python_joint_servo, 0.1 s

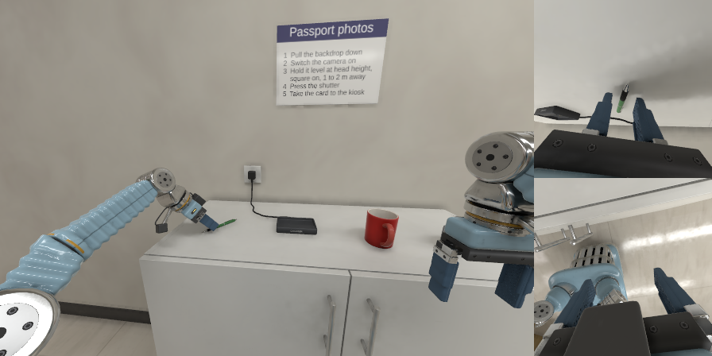R joints -29 -5 -13 73 -23 115 7, 345 -304 948, 0 0 -100, 0 -100 0, 94. L joints 35 22 55 61 -17 74 -34, 604 264 906, 49 -42 -77, 65 76 0, 34. Torso joints 244. Camera 65 10 1200, 97 10 -23, 11 -99 0
right.servo_j([-0.515, -0.079, -0.233, 1.275, -0.394, 2.013, 0.125])
right.gripper.move(0.094)
left.servo_j([0.617, 0.387, 0.957, 1.070, -0.305, 1.294, -0.587])
left.gripper.move(0.034)
torso.move(0.244)

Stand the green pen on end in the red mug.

left.servo_j([0.635, 0.381, 0.958, 1.099, -0.295, 1.271, -0.593])
left.gripper.move(0.031)
